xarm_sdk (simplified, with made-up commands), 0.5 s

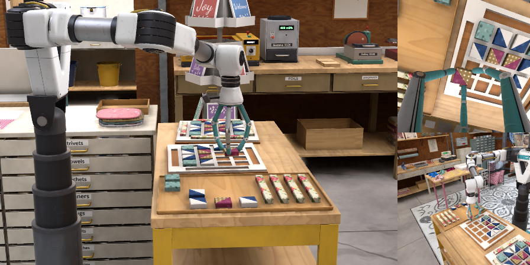R 586 8 73, 0 0 -100, 8 100 0, 49, tips 0 -31 199, 27 16 200, -26 15 199. Base. Camera 659 -1818 605, -9 96 -25, 100 9 -1
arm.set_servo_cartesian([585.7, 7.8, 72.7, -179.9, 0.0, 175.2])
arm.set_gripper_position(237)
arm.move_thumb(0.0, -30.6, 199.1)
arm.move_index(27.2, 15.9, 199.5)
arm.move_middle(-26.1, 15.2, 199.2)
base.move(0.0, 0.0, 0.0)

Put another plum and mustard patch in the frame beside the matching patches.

arm.set_servo_cartesian([552.1, 127.7, 66.3, -179.9, -0.2, 174.4])
arm.set_gripper_position(165)
arm.move_thumb(0.0, -25.4, 198.3)
arm.move_index(19.1, 10.9, 197.4)
arm.move_middle(-20.1, 10.2, 198.2)
